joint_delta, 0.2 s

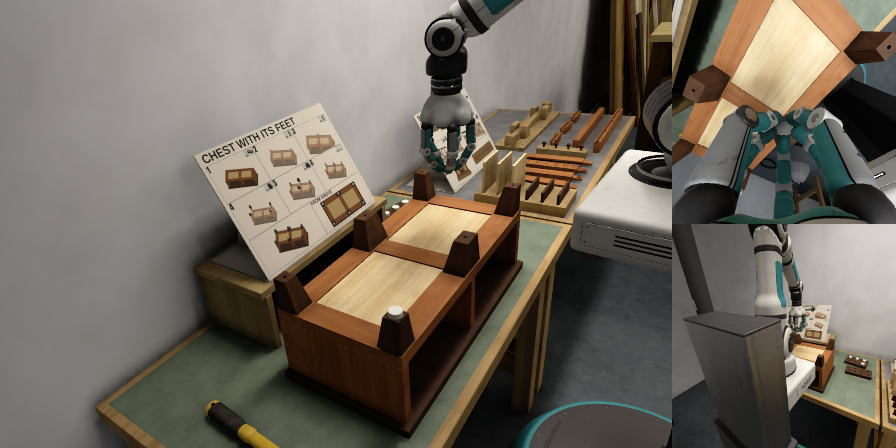R joints -21 1 123 -1 55 -147, 438 144 1085, 1 -1 -100, -98 20 -1, 19, tips 0 -17 146, 17 -4 147, 10 14 147, -11 14 147, -17 -6 147. Torso joints 714. Base. Camera -42 982 1457, 62 -64 -46, -75 -65 -11

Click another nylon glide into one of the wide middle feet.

R414469534502503555485t500503498i494501497m497495497r503495497l506502497 B500500500
